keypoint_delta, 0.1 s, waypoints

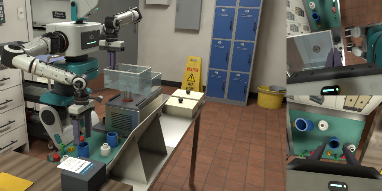R -250 593 1147, 0 100 0, -39 0 -92, 73. L -159 375 1505, 0 100 -1, -92 0 39, 3. Base. Camera 687, 1 32 95, 100 -3 0

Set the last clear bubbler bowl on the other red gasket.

R500500500499499501501500500 L498506500508500498499499501 B500500500
